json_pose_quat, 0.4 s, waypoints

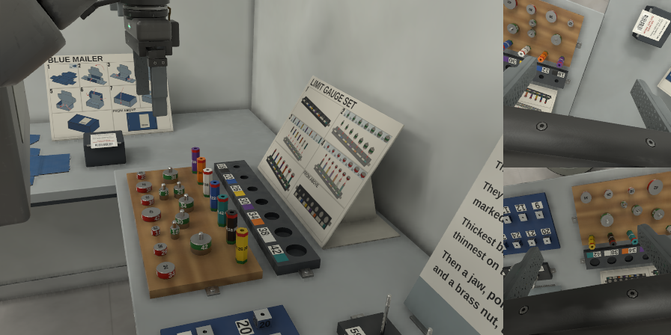R 314 56 335, 0 0 -100, 0 100 0, 110. L 345 527 418, 0 0 -100, 0 100 0, 110. Base. Camera 172 -652 540, 37 83 -41, 92 -40 3
{"right": {"position": [0.314, 0.056, 0.335], "rotation": [0.001, 0.000, -1.000, 0.001], "gripper": 0.110}, "left": {"position": [0.345, 0.527, 0.418], "rotation": [0.001, 0.000, -1.000, 0.001], "gripper": 0.110}, "base": [0.000, 0.000, 0.000]}

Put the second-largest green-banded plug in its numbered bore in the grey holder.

{"right": {"position": [0.312, 0.049, 0.337], "rotation": [0.000, 0.000, -1.000, 0.000]}, "left": {"position": [0.325, 0.534, 0.377], "rotation": [0.000, -0.046, -0.999, 0.000], "gripper": 0.070}}
